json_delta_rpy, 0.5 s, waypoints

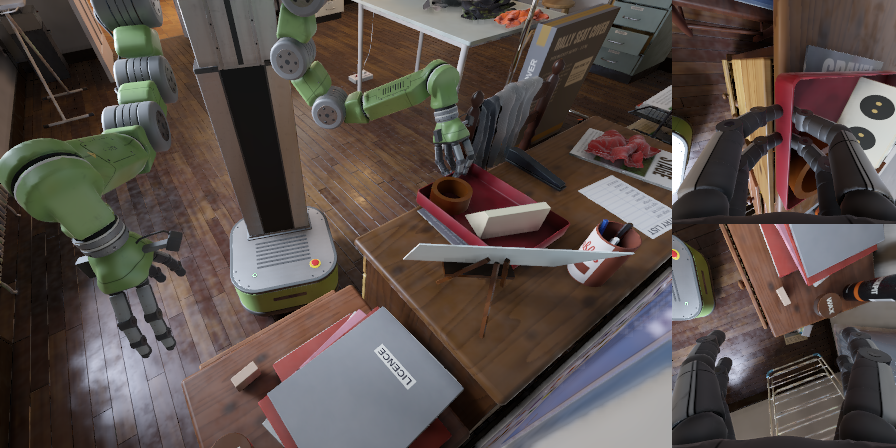R 666 -166 302, 11 11 -99, 99 3 11, 126, tips 18 -74 147, 18 74 147, -18 74 147, -18 -74 147. L 345 540 195, 47 17 -87, 82 30 50, 0, tips 18 7 146, 18 -8 146, -18 -8 146, -18 7 146. Camera 1008 66 784, -68 12 -72, 22 98 -4

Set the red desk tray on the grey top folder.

{"right": {"position": {"x": -0.1, "y": -0.4, "z": -0.1}}, "left": {"position": {"x": 0.0, "y": 0.2, "z": 25.1}, "rotation": {"roll": 0.3, "pitch": -0.7, "yaw": 0.0}, "thumb": {"thumb_x": 0.0, "thumb_y": -25.2, "thumb_z": -15.5}, "index": {"index_x": 0.0, "index_y": 35.3, "index_z": -23.7}, "middle": {"middle_x": 0.0, "middle_y": 35.3, "middle_z": -23.7}, "ring": {"ring_x": 0.0, "ring_y": -34.6, "ring_z": -24.6}}}
